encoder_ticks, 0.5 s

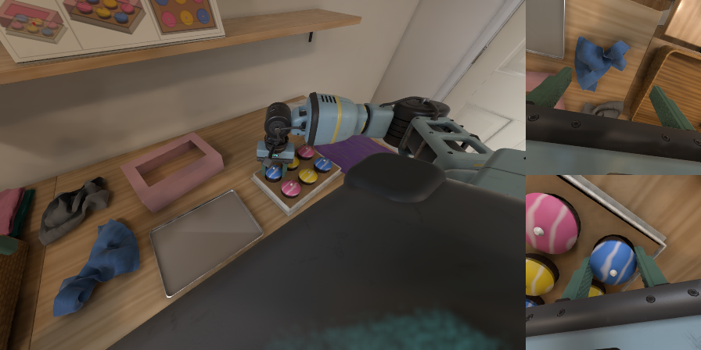R joints 91 59 -81 110 -101 86 -90, 451 -306 46, 0 1 -100, 64 77 1, 57. L joints 126 57 -87 114 105 -101 60, 422 270 256, 0 0 -100, -1 100 0, 110. Torso joints 460. Base. Head -35 50. Camera 143 -44 512, 53 -37 -77, -57 -82 0
3085,2723,1123,3296,895,3024,1024,57,3481,2693,1057,3348,3245,899,2729,110,460,0,0,2048,1650,2617

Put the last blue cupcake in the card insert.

3078,2722,1121,3292,889,3017,1023,57,3481,2693,1057,3348,3245,899,2729,110,460,0,0,2048,1650,2617
